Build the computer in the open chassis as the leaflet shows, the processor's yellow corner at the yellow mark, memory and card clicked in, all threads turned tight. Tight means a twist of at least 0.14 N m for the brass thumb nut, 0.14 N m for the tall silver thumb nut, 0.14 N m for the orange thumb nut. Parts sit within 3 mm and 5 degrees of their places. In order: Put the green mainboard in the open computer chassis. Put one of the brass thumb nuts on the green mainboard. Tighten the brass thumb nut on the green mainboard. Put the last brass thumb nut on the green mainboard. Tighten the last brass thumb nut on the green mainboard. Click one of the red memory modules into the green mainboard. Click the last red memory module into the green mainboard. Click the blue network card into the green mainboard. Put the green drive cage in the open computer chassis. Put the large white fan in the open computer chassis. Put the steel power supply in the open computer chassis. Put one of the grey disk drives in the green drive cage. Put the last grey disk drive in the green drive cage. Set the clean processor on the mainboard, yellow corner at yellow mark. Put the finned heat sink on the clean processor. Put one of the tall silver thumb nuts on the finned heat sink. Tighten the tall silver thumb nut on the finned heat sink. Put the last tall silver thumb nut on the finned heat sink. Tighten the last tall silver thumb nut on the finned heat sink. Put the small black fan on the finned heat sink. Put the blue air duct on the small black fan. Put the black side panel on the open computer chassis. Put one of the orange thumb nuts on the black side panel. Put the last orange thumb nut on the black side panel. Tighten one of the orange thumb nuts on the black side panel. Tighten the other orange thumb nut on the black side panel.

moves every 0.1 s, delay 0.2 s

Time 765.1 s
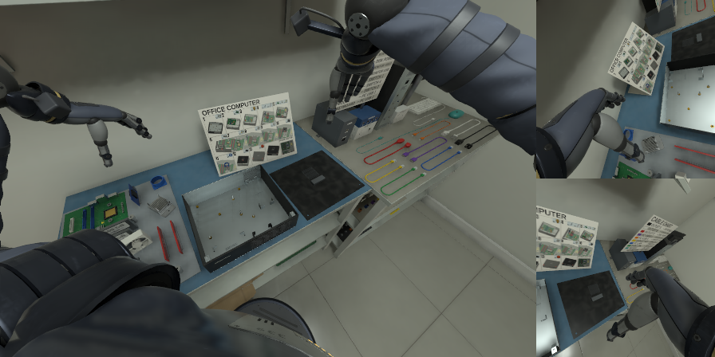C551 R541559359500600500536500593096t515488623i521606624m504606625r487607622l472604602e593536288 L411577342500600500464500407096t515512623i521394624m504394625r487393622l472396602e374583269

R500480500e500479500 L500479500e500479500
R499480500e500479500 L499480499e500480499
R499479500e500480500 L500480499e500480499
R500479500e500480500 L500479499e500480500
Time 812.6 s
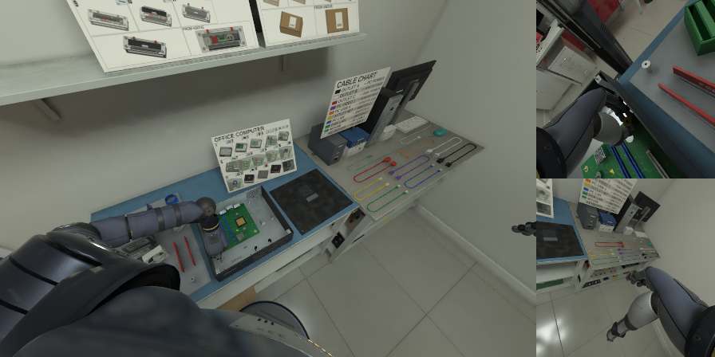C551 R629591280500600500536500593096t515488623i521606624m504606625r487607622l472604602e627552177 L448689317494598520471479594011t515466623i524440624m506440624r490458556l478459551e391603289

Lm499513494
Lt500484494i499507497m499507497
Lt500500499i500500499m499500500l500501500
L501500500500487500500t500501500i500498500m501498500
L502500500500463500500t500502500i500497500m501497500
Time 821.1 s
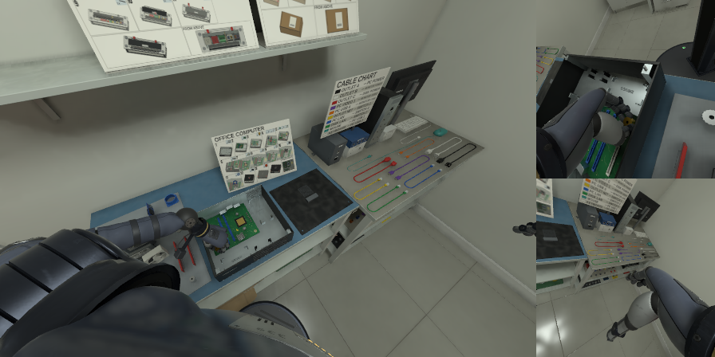C551 R629591279500600500536500593096t515488623i521606624m504606625r487607622l472604602e627552177 L448689317480598508408479532010t518466624i524442624m506441624r490460559l479460553e383598281

L500500499500560500500t496482493i498506498m500506497r499499499l500499499
L500499499500553500500i499507498m500507497r499499499l500499499
L501499500499531500500t497478491i499509497m500509496
Lt498476490i498510496r500499499l500499499
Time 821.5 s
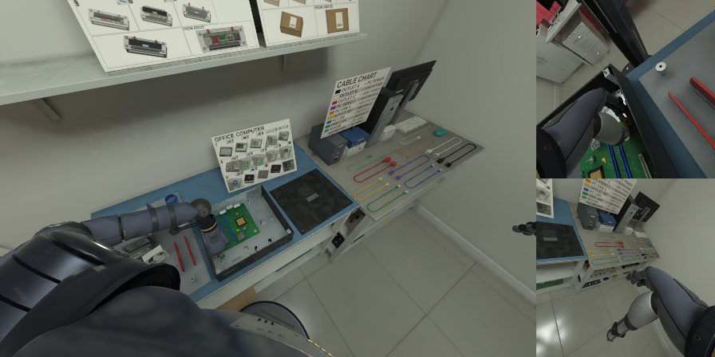C551 R629591279500600500536500593096t515488623i521606624m504606625r487607622l472604602e627552177 L448689316493598520463479591011t517466624i523441624m506440624r490459557l478459552e390601290

L502500499m500511495r500498499
Lt498476490i498510496
Lt498484494i499507498m500507497r500499500
Lt500496499i500501500m500502500r500501500
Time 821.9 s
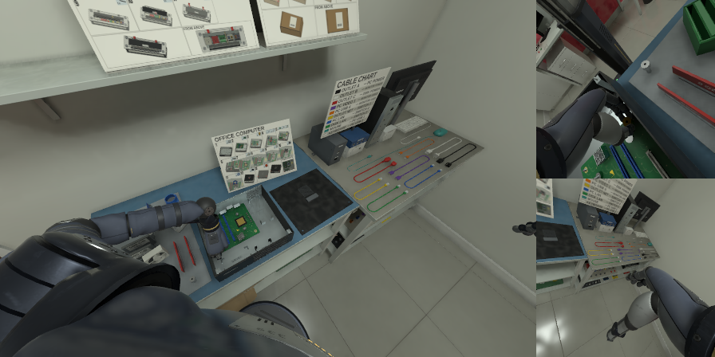C551 R629591279500600500536500593096t515488623i521606624m504606625r487607622l472604602e627552177 L448689317494598520471480594010t516466624i523441624m505440624r490457556l478458551e391602291

L502499499500493500500t500501500i500499500m500499500
L503500500500471500500t500502500i500497500m500497500r500501500
L503500501500450500500t499502500i500496500m500496500
L503500501501441500500e484492477
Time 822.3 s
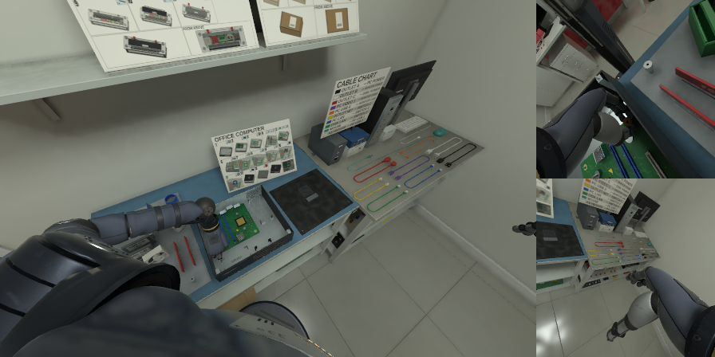C551 R629591279500600500536500593096t515488623i521606624m504606625r487607622l472604602e627552177 L448689316490598518455480587015t517469624i524439624m505439624r490458556l478458551e389601289

L501500501501441500500t500501499m500499500
L500500502500442500500
L500499502500443500500e489496472
L500499502501444500500
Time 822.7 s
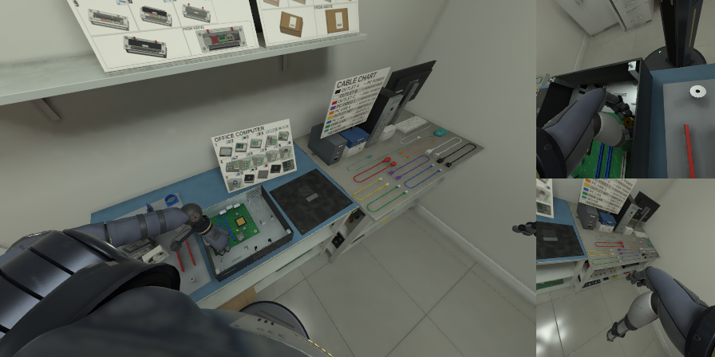C551 R629591279500600500536500593096t515488623i521606624m504606625r487607622l472604602e627552177 L448689317479598504404479521020t516471623i524437625m505436624r490458556l478458551e383598280

L500500501501445500500m500499500r500501502l500501501e501516454
L501500501501444500500t499501501i500499501l500500503
L499500501501441500500l500500503e532541429
L497500502501440501500i500499500r500500502
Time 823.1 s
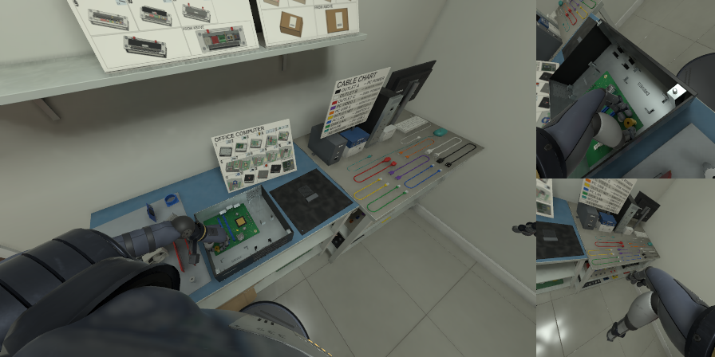C551 R629591279500600500536500593096t515488623i521606624m504606625r487607622l472604602e627552177 L449689317484598487421479443021t516472624i524436625m505436624r490459558l478459552e384604261

L496500501500442502500
L498500500500462502500i500499500m501499501r500500504l500500502
L499501500500485501500r500500504l501502503
L499501501t500501500i500499500r500500504
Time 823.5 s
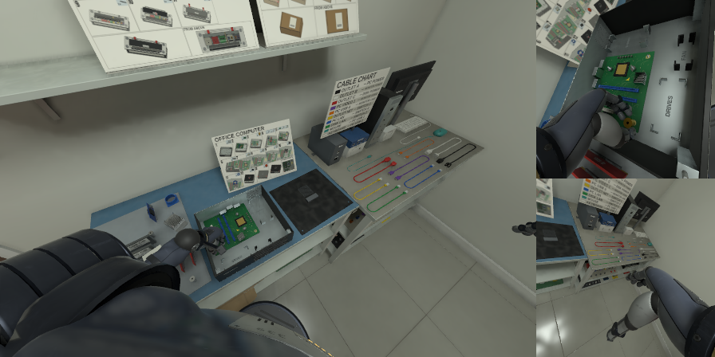C551 R629591280500600500536500593096t515488623i521606624m504606625r487607622l472604602e627552177 L448689317497598479482479404022t515472624i524435625m506435625r490459560l478458554e404620237

Li500499500m500499500l500501502
Lr500500502l500500502
Lr500500502
Lt500495500i500504500m500505500l501501502
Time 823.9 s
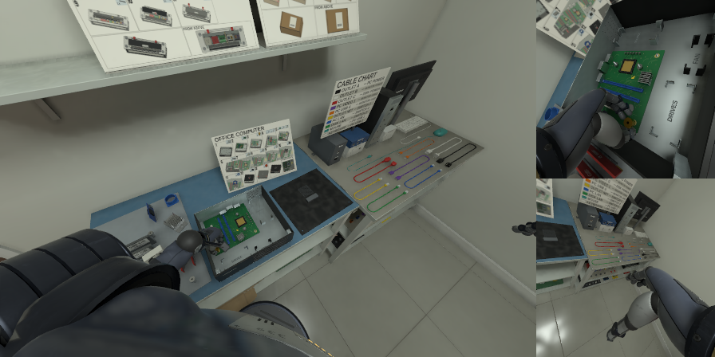C551 R629591279500600500536500593096t515488623i521606624m504606625r487607622l472604602e627552177 L448689317497598479485479403024t515473624i524434625m506434625r490459564l478460558e406620235

Lm500505500
Li500504500m500505500
Li499500500m500501500
L500500500500512500500t501486495i499506498m500505497r500500499l500500499
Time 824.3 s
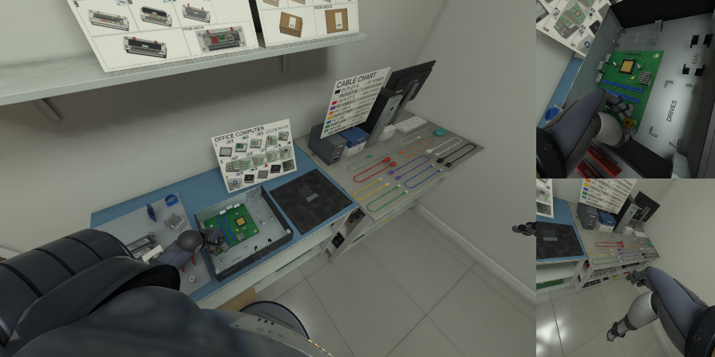C551 R629591279500600500536500593096t515488623i521606624m504606625r487607622l472604602e627552177 L448689317497598479485479403017t515470624i524438625m506438625r490459566l479461560e405620236

L502500500501535500500t503471488i498513495m499512494r500500497l500500497
R500500500 L503500500501553500500t504462481i497518493m499518491l501500497
L503500500500560500500i497515494r500500497
L503499500499559499500t503464482i497515494m500517492r500500497l501499498e465456574
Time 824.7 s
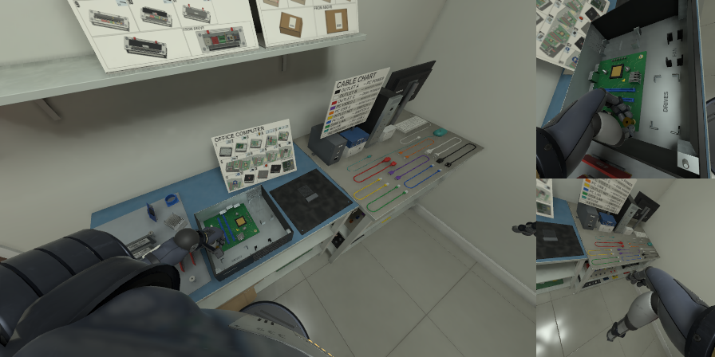C551 R629591280500600500536500593096t515488623i521606624m504606625r487607622l472604602e627552177 L448689317487598484444479420010t517466623i523442624m505441624r490459563l479461557e391611249

L502499500499556499500m500515492l500500498
L501499499500555500500t501466484i499513495m500513494r500500497l500500498e495478551
L500499498500556500500t499470486i499511496m499510495l500500498
L500499498499557499500t497475490i499509497m499508497r500499497l500499498
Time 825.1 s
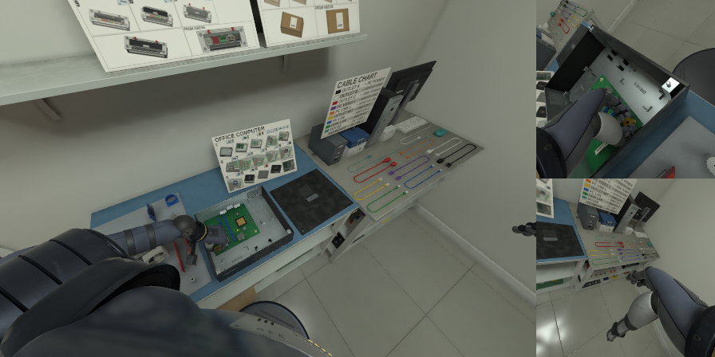C551 R629591279500600500536500593096t515488623i521606624m504606625r487607622l472604602e627552176 L448689316478598498403478489010t519467624i523442624m507443624r490459560l479461555e381597275

L500500498499559499500t496479492i498507498m499507497l500499498
R499500501 L500500498499560499500t495482493i499506498m500506497r500499498l500499498
L500500498499560500500t495484494i499506498m500505497r499499498
L500500499500555500500t495485495i499505498m500505498l500499499
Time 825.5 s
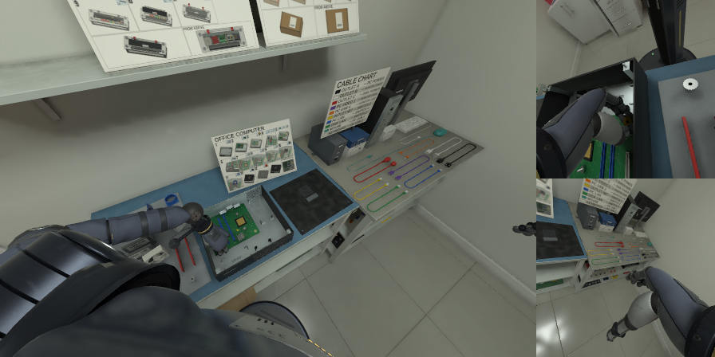C551 R629591279500600500536500593096t515488623i521606624m504606625r487607622l472604602e627552177 L448689316485598515429479567011t518466624i523441625m506441624r490459557l479459552e387598287

L500500499500534500500m500506497r499499499
Lt498481493i499507498m500508497
L502500500t499478491i498508497m500510496
R500500499 Lt499476490i498509496m500511495r500499500
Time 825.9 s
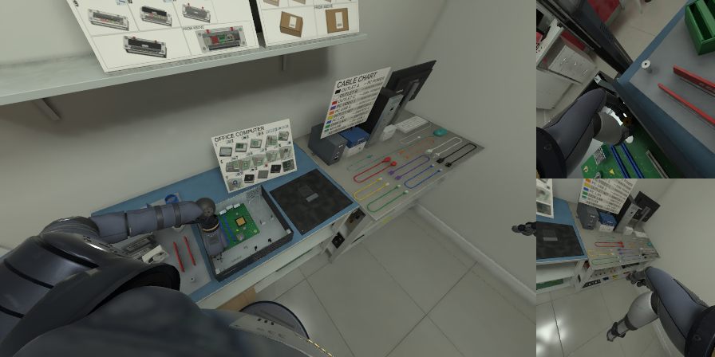C551 R629591279500600500536500593096t515488623i521606624m504606625r487607622l472604602e627552177 L447689316494598520472479594011t516467624i524441624m506440624r490458556l478459551e390601291

R501500499 Lt499483494i499506498m500508497
Lt500495499i500502500m500502499r500500499
R501500500 L502500500500495500500t500501500i500499500m500499500r500501500
L503500500500473500500t500502500i500498500m500498500
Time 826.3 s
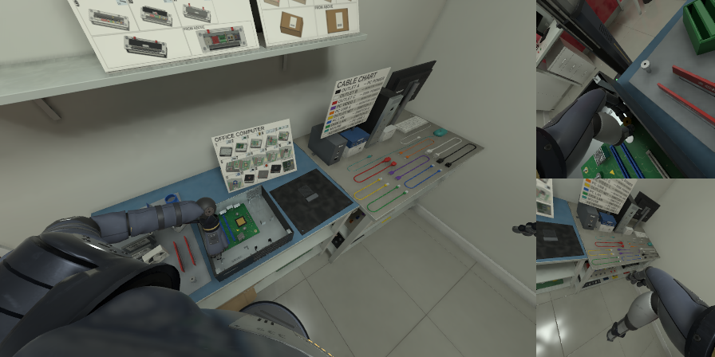C551 R629591279500600500536500593096t515488623i521606624m504606625r487607622l472604602e627552177 L448689316494598520472479594012t516467624i524441625m506440625r490457556l478459551e391601292

L503500501500451500500t499503500i500496500m500496500
L502500501500442500500t499503500e484492477
L501500501500441500500i500498500
R500500500 L501500501501442500500m500499500r500501502l500501501
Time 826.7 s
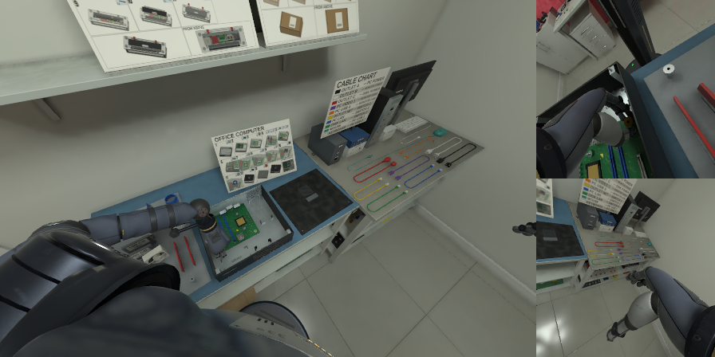C551 R629591279500600500536500593096t515488623i521606624m504606625r487607622l472604602e627552176 L448689316484598513424479561019t516471624i524437625m506436625r490458556l478459551e386599286

L500500502501444500500i500498500m500499500r500503503l501503503
L500500502501446499500t500501500m500498500r500501506l501502505e491500471
L500500502501448499500i500498501l500501503
L501500501501447500500m500499501r500500503l500500502e508526447
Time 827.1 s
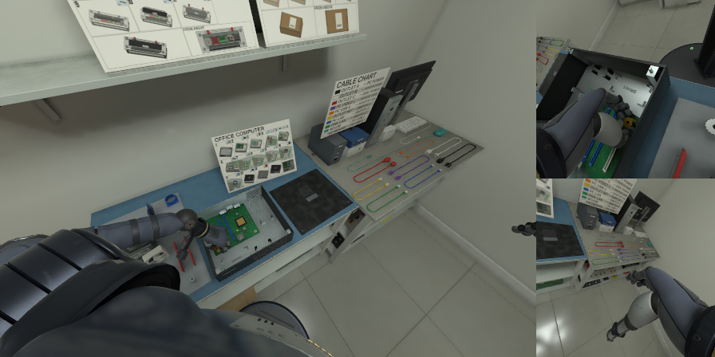C551 R629591279500600500536500593096t515488623i521606624m504606625r487607622l472604602e627552177 L448689317479598496404479484022t515472624i524435625m506435625r490460560l479461554e381596275

L500499502501443500500r500500502l500500502
L497499501500440501500r500500502
L496500501500440501500r500500502l501500502e559547429
L497501500500455502500r500500502l501500502e553535449
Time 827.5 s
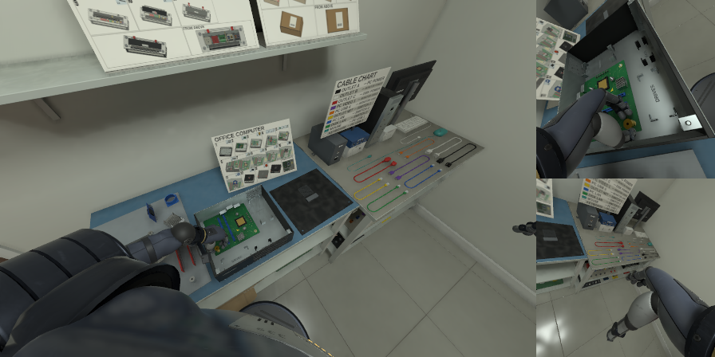C551 R629591279500600500536500593096t515488623i521606624m504606625r487607622l472604602e627552177 L449689317490598482447480418024t515473624i524434626m506434626r490460563l478461557e390610250

L498501499500479502500r500500502
L499500501
Ll500500501
hold
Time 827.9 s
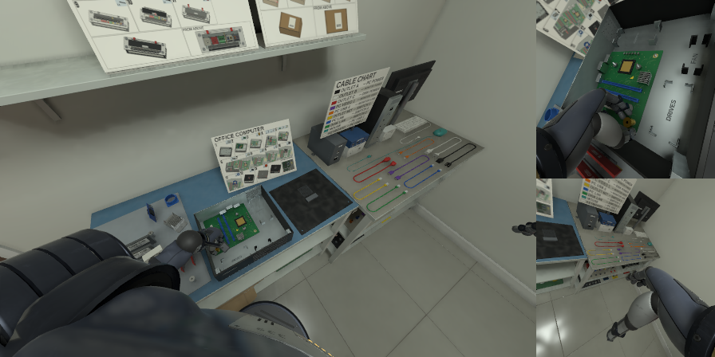C551 R629592280500600500536500593096t515488623i521606624m504606625r487607622l472604602e627552177 L447689317497598480485479403024t515473624i524434626m506434626r490460566l479461559e403619237

hold
L501500499
hold
R500500500
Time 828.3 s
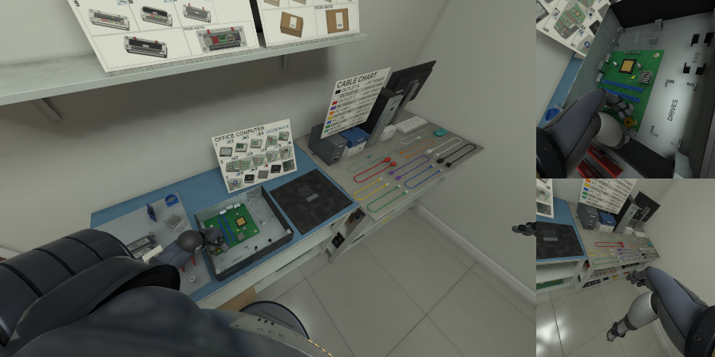C551 R629591279500600500536500593096t515488623i521606624m504606625r487607622l472604602e627552177 L448689317496598480484479403024t515473624i524434626m506434626r490460566l479461560e403619237

hold
hold
hold
R500500500 Lt500496500i499506500m500506500
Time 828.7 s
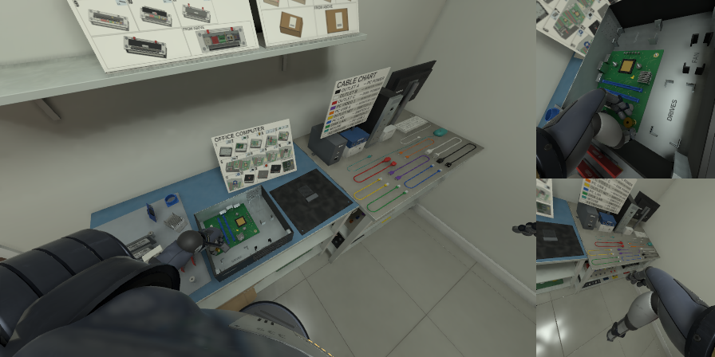C551 R629591279500600500536500593096t515488623i521606624m504606625r487607622l472604602e627552177 L448689317496598479484479403024t515473624i524434626m506434626r490460566l479461560e404620237

L500500500500499500500
Lt500496500m500506499
L500500500500504500500t499500500m500501499
L501500500500525500500t501485496i499508497m500507497r500500499l500500499
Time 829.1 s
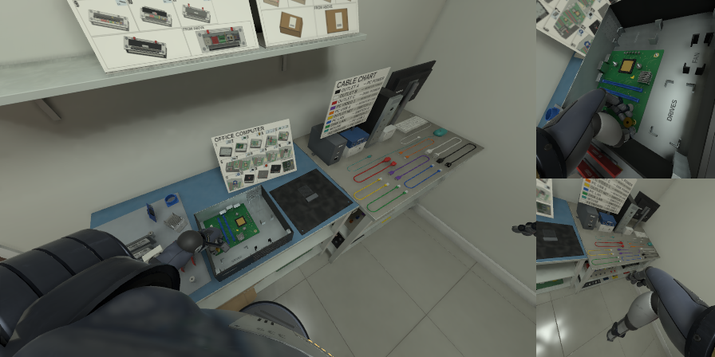C551 R629591279500600500536500593096t515488623i521606624m504606625r487607622l472604602e627552177 L448689317497598479485479403016t515470624i523439626m506439626r490460566l479461560e404620237

L502500499500548500500t503471488i498515494m499513494r500500497l501500497
L502500499500558499500t504464482i497518492m499517491
L502500499500559499500t503468484i497515493m499515492r500500497l501499497
R501500500 L502499499500557499500t502469485i497515494m500514493r500500497l501499497e477460570
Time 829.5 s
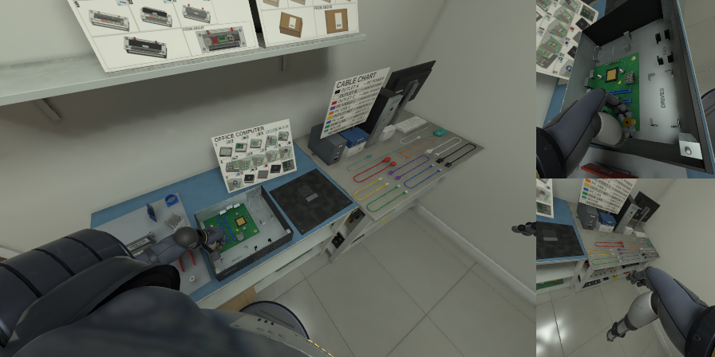C551 R629591280500600500536500593096t515488623i521606624m504606625r487607622l472604602e627552177 L448689317485598485434479428010t516467624i523442624m505442624r490460564l479461557e387607255

L501499499499554500500t501471487i498514495m501512495
L501499499499553500500t500473488m501511495r500500497l500500498e502487540
L500499499500554499500t499476490i499512496m501510496l500500498
R499500500 L500500498500556499500t498481493i498510497m500508497r500499497l500500498
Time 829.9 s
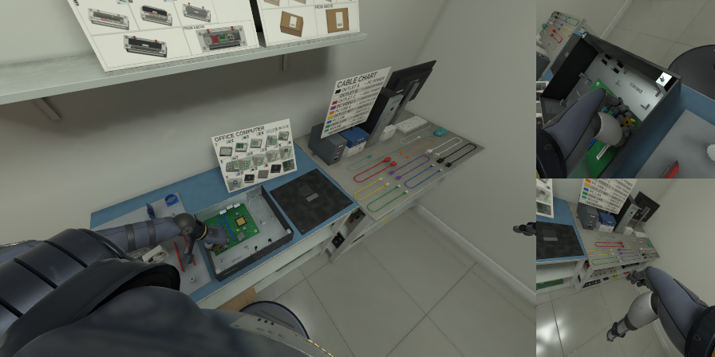C551 R629591279500600500536500593096t515488623i521606624m504606625r487607622l472604602e627552177 L448689316478598500402478499010t517467624i523442625m505442624r490460560l479460554e381595279

L500500498499558500500t497484495i498508498m500506498l500499498
L499500498499560500500t497488496i498506498m500505498r500499498
L499500499499560500500t497490497i499505498m501504498r500499498
L499500500500547500500t498493498i500503499m501502499l500499499
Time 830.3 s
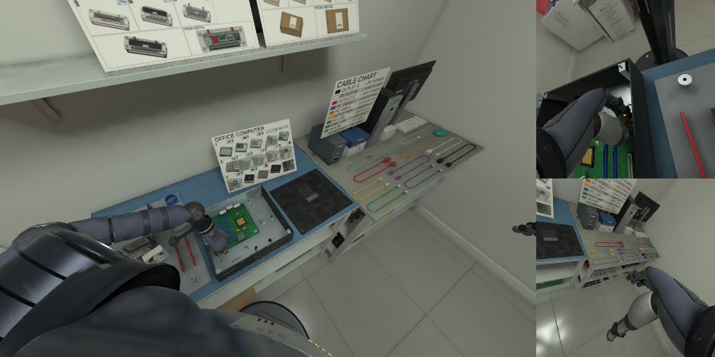C551 R629591279500600500536500593096t515488623i521606624m504606625r487607622l472604602e627552177 L448689316487598516435479573011t516468624i523442625m505441625r490459558l479459552e387598288

L500500500500523500500t498492498m500503499r499499499
L501500500500507501500t498488496i499505498m500505498r499498499
Lt499485495i498506497m500506497
L501500500500500500500i498506498
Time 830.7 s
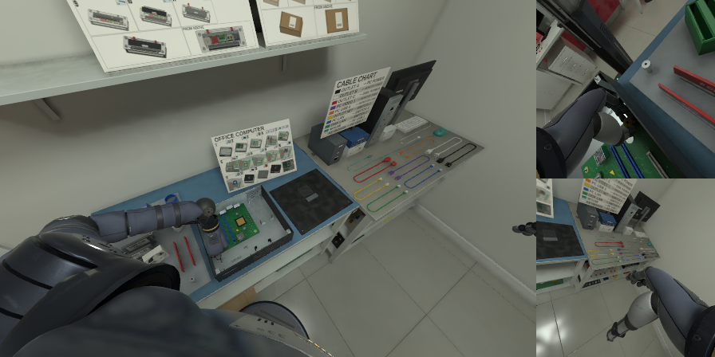C551 R629591279500600500536500593096t515488623i521606624m504606625r487607622l472604602e627552177 L448689316494598520472479594012t516468624i524442625m506441625r490458556l478459551e390600292

Lt499493498i499503499m500503499
Lt500501500i501500500m500500501r500501500
L501500500500487500500t500502500i501499500m500498500
L502500501500463500500t500503500i500497500m500497500
L502500501500446500500t500503500i500496500m500496500
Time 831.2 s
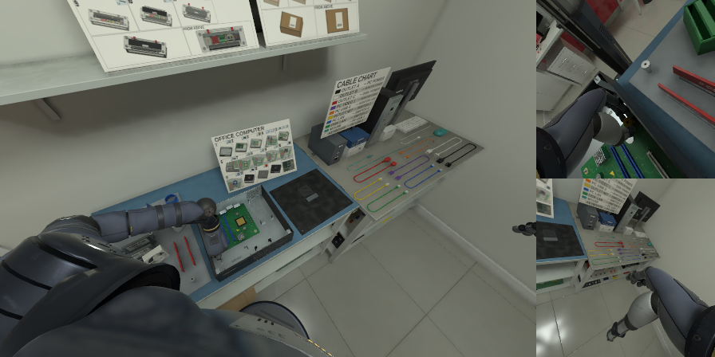C551 R629591279500600500536500593096t515488623i521606624m504606625r487607622l472604602e627552177 L448689316494598520470479593014t516469624i524441625m506440625r490457556l478458551e390600292

R500500500 L501500502500441500500t500503500i499496500m500496500
L500500502500441500500t500501500i500496500m500497500r500500502l500501501
L500500502501443500500i500497500m500498500e486491478
L500500501501446500500i500498500m500498500r500501505l501502505
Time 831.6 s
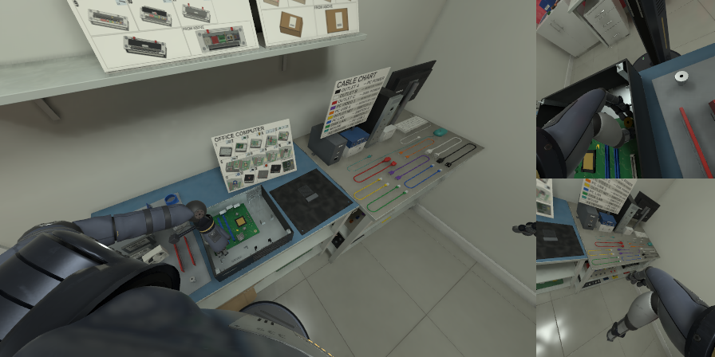C551 R629591279500600500536500593096t515488623i521606624m504606625r487607622l472604602e627552177 L448689317481598509413479545022t516473624i524436625m506436625r490458556l478458551e384596284

L500500501501448499500l501501504e493503470
L501500501501449499500r500503504l501502504
L500500501500447500500r500502504l500500504e510529444
L499500501500443501500
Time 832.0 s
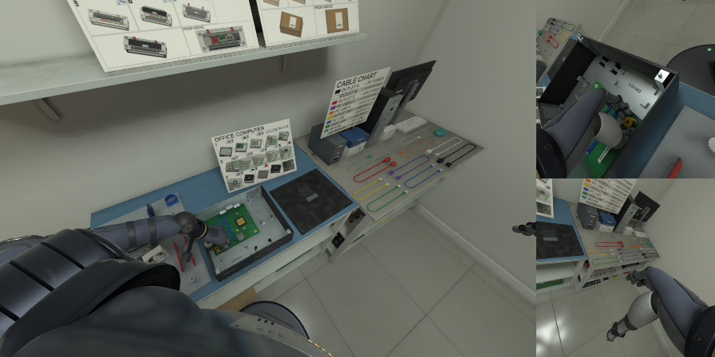C551 R629591279500600500536500593096t515488623i521606624m504606625r487607622l472604602e627552177 L448689317481598493408479468024t516473624i524434625m506434625r490459561l479461555e380597271

L497500501500440501500l500500503
L496500501501442501500r500499501
L497500500501462502500r500499501
L499500499500486502500r500499501
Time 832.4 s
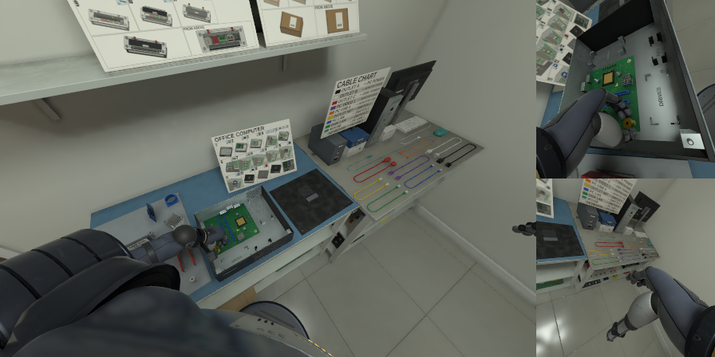C551 R629591279500600500536500593096t515488623i521606624m504606625r487607622l472604602e627552177 L448689317494598480463479409024t516473624i524434625m506433625r490461565l478461559e396615243

hold
hold
L499501500500500500500
hold
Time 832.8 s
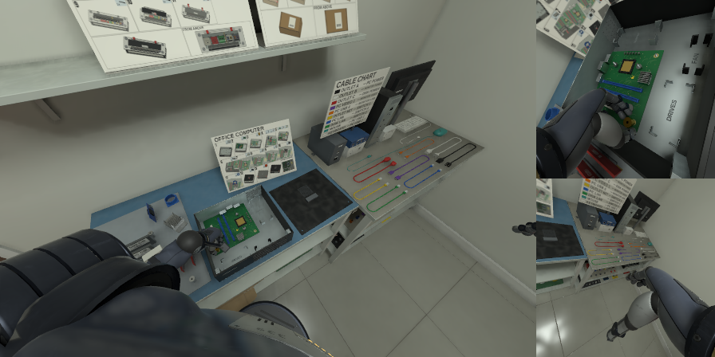C551 R629591279500600500536500593096t515488623i521606624m504606625r487607622l472604602e627552177 L448689317497598480485479403024t516473624i524434625m506433625r490460566l478461560e401618239

Lt499496500i500504500m500504500
L501499500
Lt500496500i500504500m500504500
L500500501t500496500i500504500m500504500
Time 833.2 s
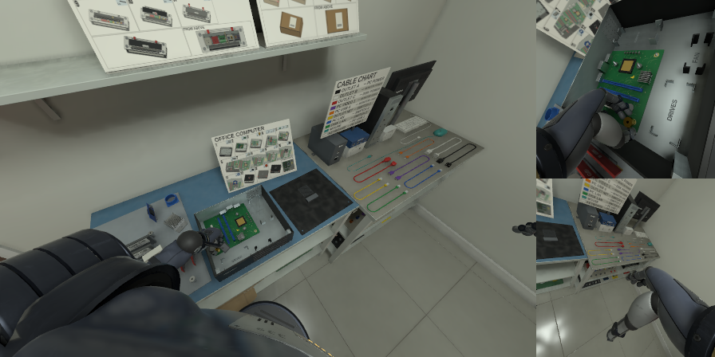C551 R629591279500600500536500593096t515488623i521606624m504606625r487607622l472604602e627552177 L448689317497598480485479403021t515471624i524436625m506435625r490460566l478461560e401618239

L500500500500511500500t501493498i499503499m500503499l501499499
L502500500500535500500t502479493i498509497m499508496r500499498l501499498
L503501500500553500500t504468485i497514494m499513493r500500497l501500497
L503500500500559499500t504466484i498515494m499515493r500500497l501500497
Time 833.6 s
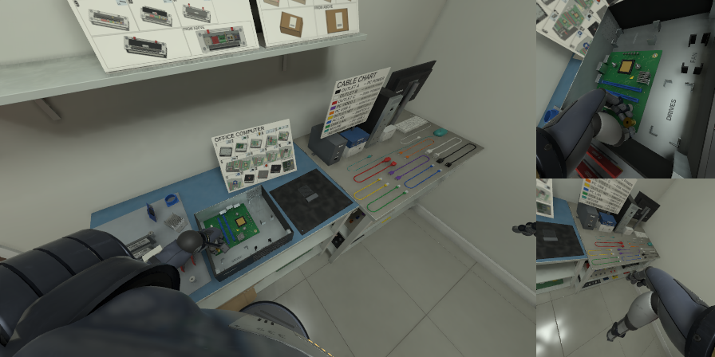C551 R629591279500600500536500593096t515488623i521606624m504606625r487607622l472604602e627552177 L448689317494598480472479406014t515468624i524439625m506439625r490460566l479461559e393614246

L502499500500558499500t504465483i498514494m500514493r500500497e472456573
L502499500500554499500t503465482i498514494r500500497l500500498
L502499499500551500500t501468483i497513494m500511494r500500497l500500498e499480545
L501499499500550500500t499471486i497511495m500510495r500500497l500500498
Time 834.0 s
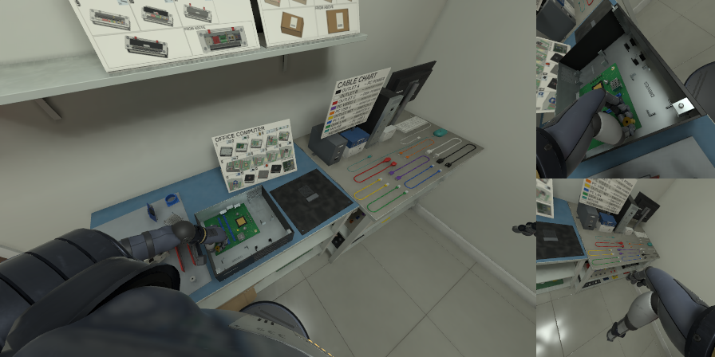C551 R629591279500600500536500593096t515488623i521606624m504606625r487607622l472604602e628552176 L449689316481598492411479460009t518466624i524442624m505442623r490460562l479461556e381596274

L501499499499552499500t498475489i497510496m500508496r500499497l500499498
L501499498499555499500t497477490l500499498
L501500498499558500500r500499498l500499498
L501500498499560500500l500499498
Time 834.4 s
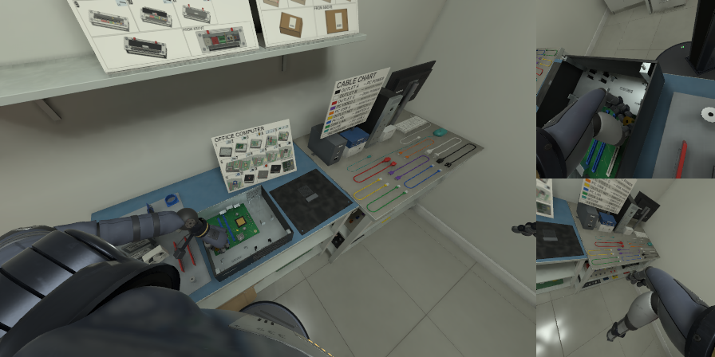C551 R629592279500600500536500593096t515488623i521606624m504606625r487607622l472604602e627552177 L448690317480598508408479533010t518465623i523440624m506441624r490459558l479460553e384595286

L500499498499560500500t498476490i498512496r500499499
L500499498499543500500
hold
L502499499500504500500r499499499l500499500
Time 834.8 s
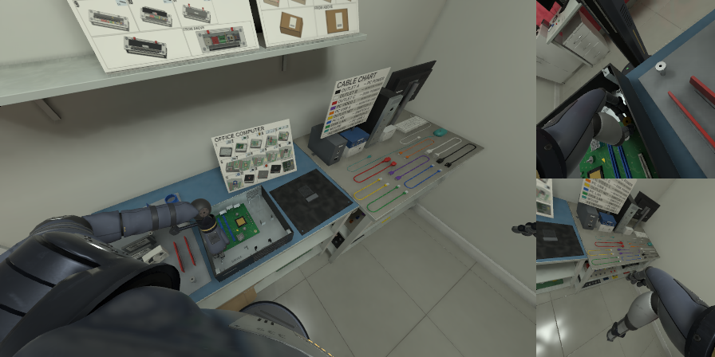C551 R629592279500600500536500593096t515488623i521606624m504606625r487607622l472604602e627552176 L447690316493598519464479591010t517466623i523440624m506441624r490458557l478459551e390599293

hold
Lt498478491i499509496m500508496
Lt499490497i499504499m500504499
Lt500501500i500499500m500499500r501501500l500501500
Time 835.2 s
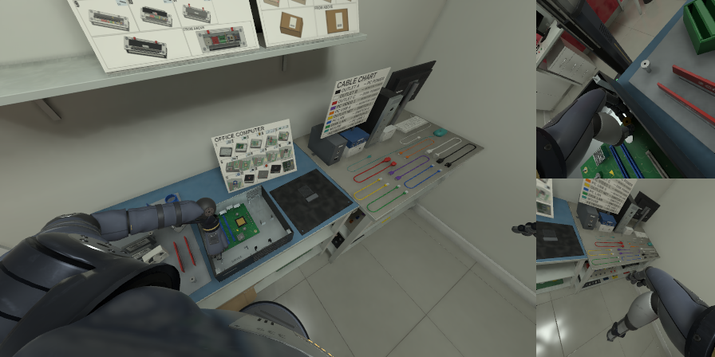C551 R629591279500600500536500593096t515488623i521606624m504606625r487607622l472604602e627552177 L448690316495598520471480594010t516466623i523441624m506441624r490458556l478458551e391600293

L502500499500482500500t500502500i500498500m500498500
L503500500500458500500t500502500i500497500m500497500
L503500501500444500500t500502500i500497500m500497500
L502500501500441500500
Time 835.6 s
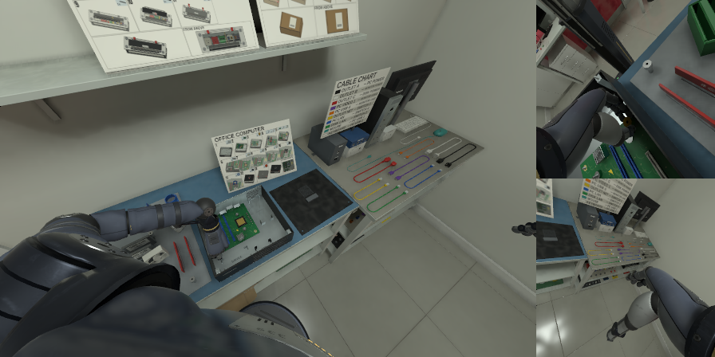C551 R629592279500600500536500593096t515488623i521606624m504606625r487607622l472604602e627552177 L448690316491598518454480586016t516469624i524439624m505439624r491458556l478459551e388598291

L500500501501442500500t500501499i499500500
L500499502501444500500t500502500i500499500r500500502l501500501e486492478
L501499502500446499500r499500503l501501503e491504467
L501500501500447499500t499501501i501498501m501498501r500501503e496513459
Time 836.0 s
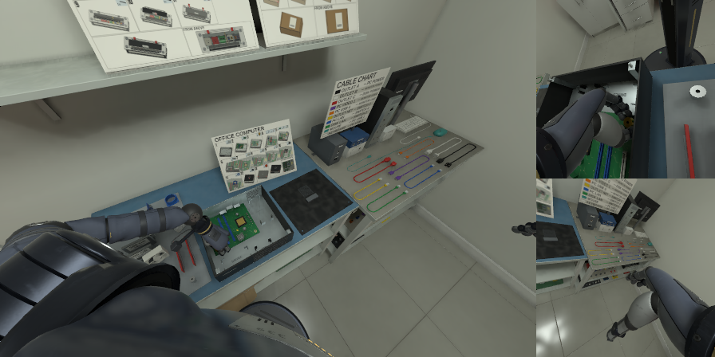C551 R629592279500600500536500593096t515488623i521606624m504606625r487607622l472604602e627552177 L448690317479598505405479521020t516471623i523437624m505436624r491458556l478459551e382594282

L500500501501447500500r500501506l501503503
L500500502501445501500r500501505l500501505e516535437
L498500502500441501500i500499500
L496500501500439501500r500500502
